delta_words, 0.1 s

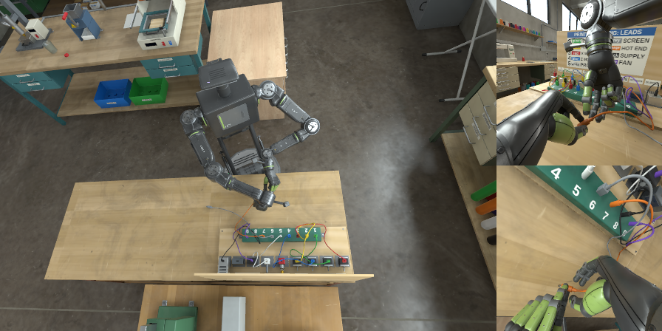R -120 1397 488, -6 64 76, -35 70 -62, 24, tips 15 27 124, 24 66 125, 6 67 125, -10 40 66, -22 39 59. L -105 1413 512, -36 65 -67, -65 33 68, 0, tips 15 -36 125, 16 -57 125, 7 -45 63, -10 -43 56, -22 -42 51. Base. Camera 1492, -13 89 44, 99 15 0

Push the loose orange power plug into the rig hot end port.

R right 2 down 7 away 6 tipaway 1t500500500i500501500m500499500r500500500l500500500 L right 0t503485495i502514495m500500500r500500500l501501501
